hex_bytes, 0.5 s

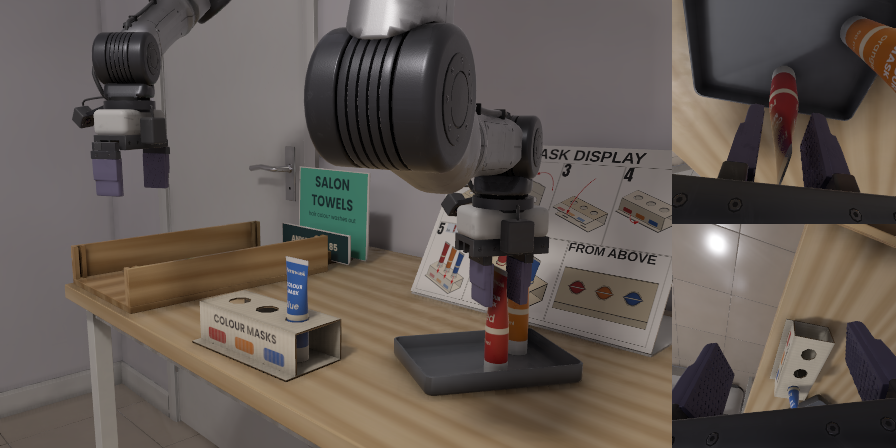R -289 100 920, 0 100 0, 34 0 94, 94. L 195 213 748, 0 100 0, 98 0 22, 34. Base. Camera 322, 0 17 99, 100 0 0

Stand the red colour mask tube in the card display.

8008008008008008000008007FF801800800800B90800800800
